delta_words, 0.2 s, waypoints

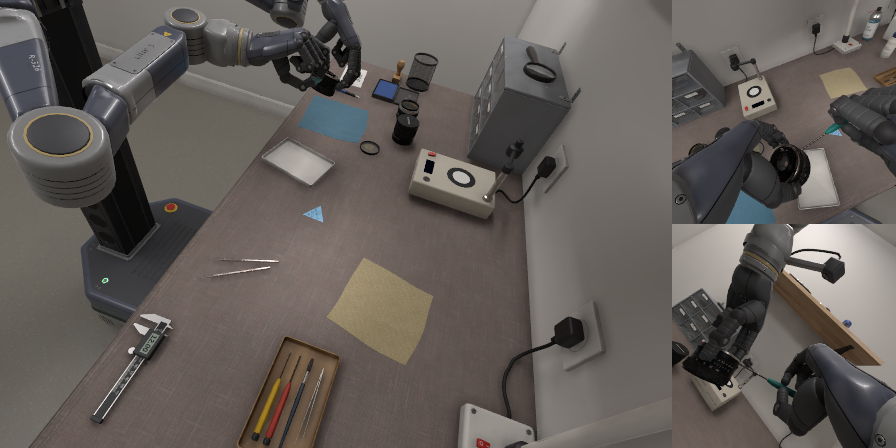R 28 339 638, 77 63 -12, 64 -74 20, 0, tips 18 35 107, 19 54 108, 7 45 64, -10 43 57, -22 42 52. L 38 376 736, -33 91 -27, -92 -25 30, 55, tips 15 -13 124, 24 -83 125, 6 -84 125, -10 -43 55, -22 -42 51. Camera 596, 12 75 65, 99 -16 0

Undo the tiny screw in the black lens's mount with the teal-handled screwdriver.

R up 1 tipnear 2 ccw 3 tipright 8t501505498i501495497m500500500r500500500l500500500 L up 1 close 15t503458487i498521497m500521495r500500500l500500500
